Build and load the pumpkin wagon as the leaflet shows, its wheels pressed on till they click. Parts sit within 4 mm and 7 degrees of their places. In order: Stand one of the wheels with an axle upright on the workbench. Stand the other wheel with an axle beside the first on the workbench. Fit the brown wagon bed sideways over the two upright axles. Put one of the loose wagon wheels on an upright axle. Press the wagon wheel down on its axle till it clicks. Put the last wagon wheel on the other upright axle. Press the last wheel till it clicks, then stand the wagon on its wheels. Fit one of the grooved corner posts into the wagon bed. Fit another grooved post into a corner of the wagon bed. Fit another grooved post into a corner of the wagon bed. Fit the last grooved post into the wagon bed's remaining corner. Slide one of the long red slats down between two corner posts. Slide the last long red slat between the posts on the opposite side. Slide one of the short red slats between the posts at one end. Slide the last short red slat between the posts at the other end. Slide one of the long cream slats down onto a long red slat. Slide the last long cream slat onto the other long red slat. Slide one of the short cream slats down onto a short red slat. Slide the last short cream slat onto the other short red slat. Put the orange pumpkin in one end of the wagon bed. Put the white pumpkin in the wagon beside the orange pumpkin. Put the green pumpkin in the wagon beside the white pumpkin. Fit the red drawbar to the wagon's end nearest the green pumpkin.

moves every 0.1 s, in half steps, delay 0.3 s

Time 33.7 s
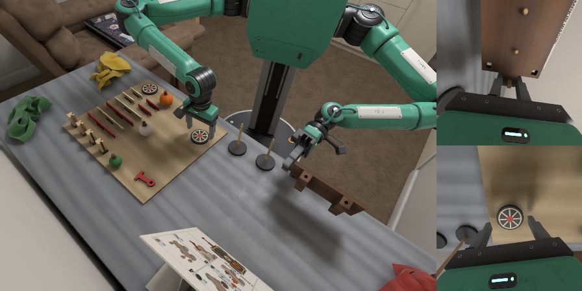C551 R492672403500600500415500553082e432604472 L556646355435526429483404480028e684626395

L434448578483494511500e406534473
L431464585487496509500e394534476
L430480591490498507500e386534483
L431492592492500503500
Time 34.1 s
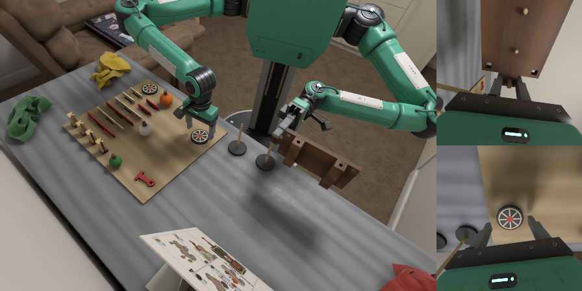C551 R492672403500600500415500553082e432604472 L544632368437509423495400493028e667633389

L431500592494500502500
L432504590496500500500
L434504586496500500500e387528514
L449502569496500500500e411516513
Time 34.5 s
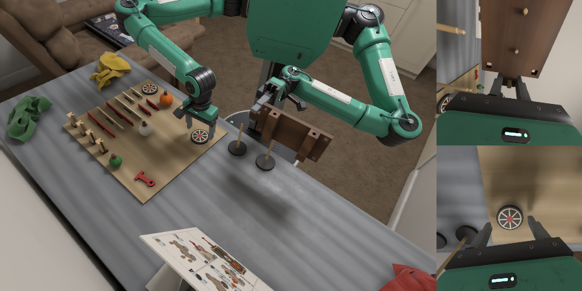C551 R492672403500600500415500553082e432604472 L529630387438502421499400498028e643641388

L466500551e438510511
L486500526e471504507
L497498509e492500503
Le502498499
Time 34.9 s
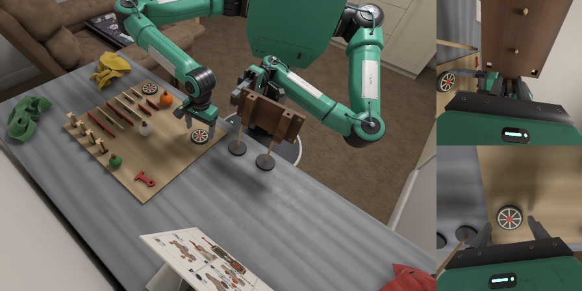C551 R492672403500600500415500553082e432604472 L517631402439500421500400500028e623646390

hold
hold
hold
hold
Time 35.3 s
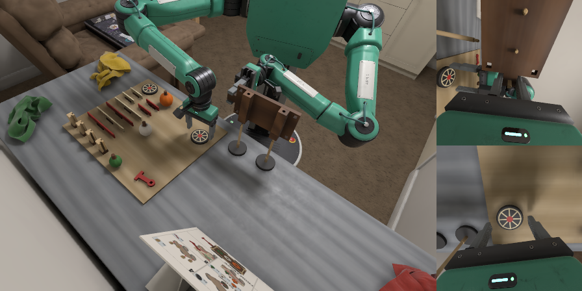C551 R492672403500600500415500553082e432604472 L517631403439500421500400500028e622646391

hold
hold
hold
L503498501
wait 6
L501504502496496498500
L500512500495494496500
L499516498495494496500
L499516498
L501512502
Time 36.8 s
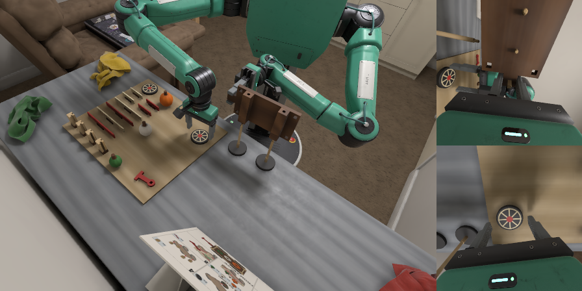C551 R492672403500600500415500553082e432604472 L516632402440500420500400501028e621647391

L503510501
L503508501
L503508501
L503508501
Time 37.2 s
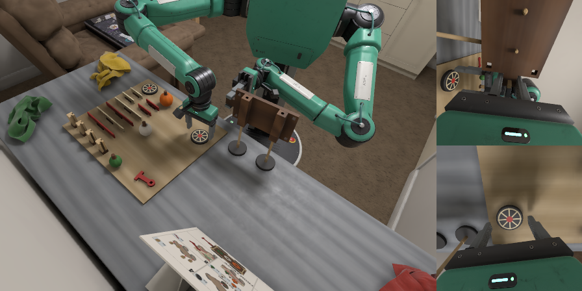C551 R492672403500600500415500553082e432604472 L516635402441499419499400502028e621649392

L503506501
L503502501499498498500
hold
hold
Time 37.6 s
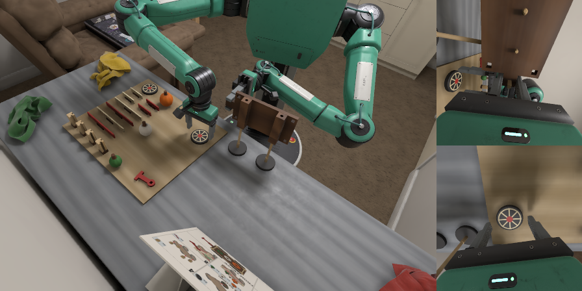C551 R492672403500600500415500553082e432604472 L516638402441499419499400502028e621650393

L502520503e507502500
L504544502e513512506
L503558501e517524511
L503560501e514524510
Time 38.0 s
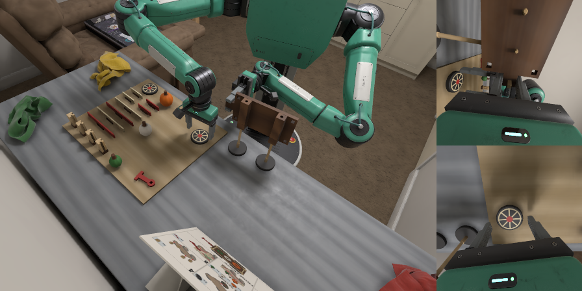C551 R492672403500600500415500553082e432604472 L516638402442500418498400501028e621650393

L503560501e512522511
L503554501e512520511
L504540502e508514509
L504524502e505508504
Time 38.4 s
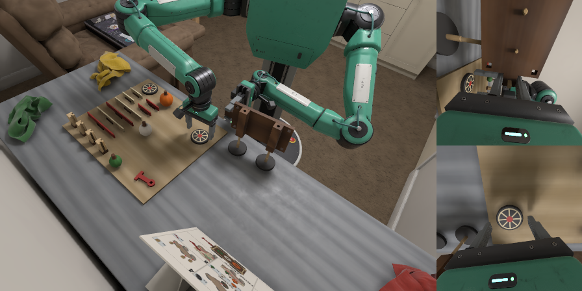C551 R492672403500600500415500553082e432604472 L516649402442500419498400502028e624654395

L503518501e504506502
L503520501e504506502
L503522501e503506505
L503520501e503506505
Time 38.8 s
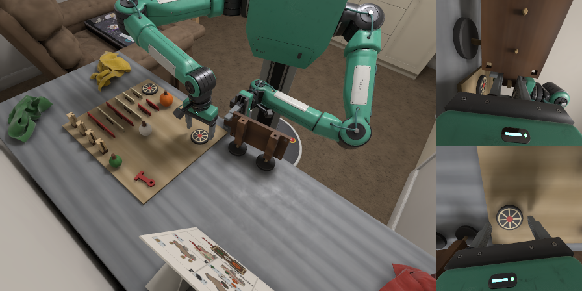C551 R492672403500600500415500553082e432604472 L516659402442500419498400502028e625658397

L503512501e501504502
hold
hold
hold
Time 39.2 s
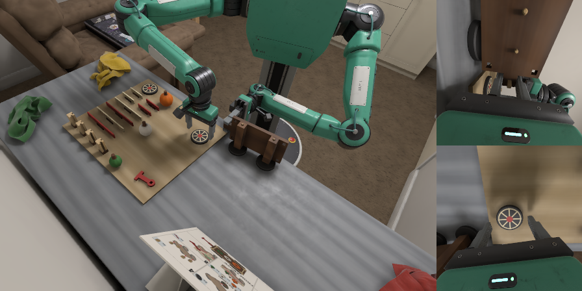C551 R492672403500600500415500553082e432604472 L516664402442500419498400501028e626659398

hold
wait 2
R501512502 L501498502
R501528502
R501534502
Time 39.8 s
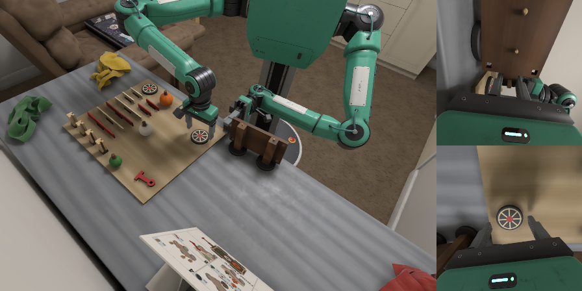C551 R492672403500600500415500553082e432604472 L516664402442500419498400501028e626660398

R501528502
R501516502
hold
hold
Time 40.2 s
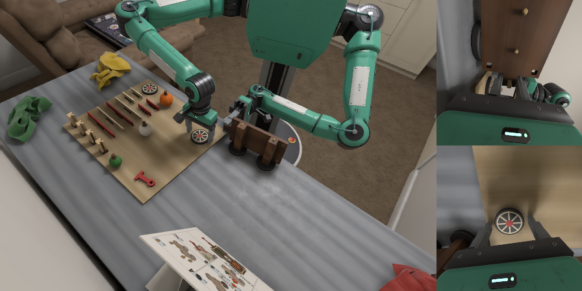C551 R492678403500600500415500553082e432607472 L516664402442500418498400502028e626660398

R503498501500500500460
R503498501500500500460
R503498501500500500460
R502498503500500500490
